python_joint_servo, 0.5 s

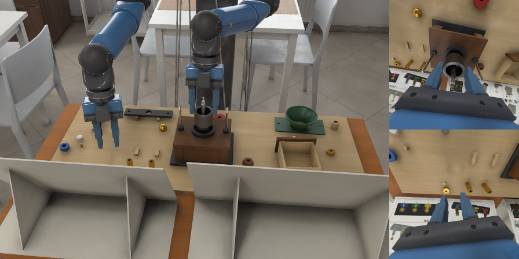R joints 5 25 67 4 -80 -20, 628 -247 113, 20 5 -98, -25 97 0, 31. L joints -29 16 88 -6 -93 27, 524 -4 159, 21 0 -98, 1 100 0, 51. Torso joints 831. Base. Camera 1393 53 787, -78 -7 -63, -9 100 0
right.servo_j([0.084, 0.432, 1.163, 0.068, -1.395, -0.345])
right.gripper.move(0.031)
left.servo_j([-0.503, 0.281, 1.535, -0.098, -1.629, 0.479])
left.gripper.move(0.051)
torso.move(0.831)
base.move(0.000, 0.000, 0.000)

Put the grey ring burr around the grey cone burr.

right.servo_j([0.083, 0.431, 1.165, 0.068, -1.396, -0.345])
left.servo_j([-0.502, 0.285, 1.510, -0.092, -1.622, 0.480])
left.gripper.move(0.041)
